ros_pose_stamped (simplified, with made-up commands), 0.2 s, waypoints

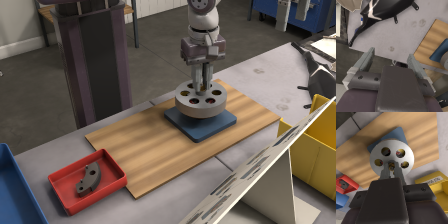R 437 56 120, 1 0 -100, 26 97 0, 16. L 403 400 193, 1 1 -100, 18 -98 -1, 94. Base. Camera 1022 -412 596, -68 42 -60, 54 84 -2
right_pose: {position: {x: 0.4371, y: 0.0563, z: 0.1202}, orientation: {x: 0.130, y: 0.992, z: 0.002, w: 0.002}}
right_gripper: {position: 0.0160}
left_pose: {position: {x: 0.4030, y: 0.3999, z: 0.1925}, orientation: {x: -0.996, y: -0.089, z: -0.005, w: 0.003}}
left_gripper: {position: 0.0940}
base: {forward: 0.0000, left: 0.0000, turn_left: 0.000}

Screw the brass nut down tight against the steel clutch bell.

right_pose: {position: {x: 0.4368, y: 0.0566, z: 0.1192}, orientation: {x: 0.181, y: 0.983, z: 0.001, w: 0.002}}
right_gripper: {position: 0.0000}
left_pose: {position: {x: 0.4031, y: 0.4000, z: 0.1925}, orientation: {x: -0.996, y: -0.089, z: -0.005, w: 0.003}}
base: {forward: 0.0000, left: 0.0001, turn_left: 0.000}
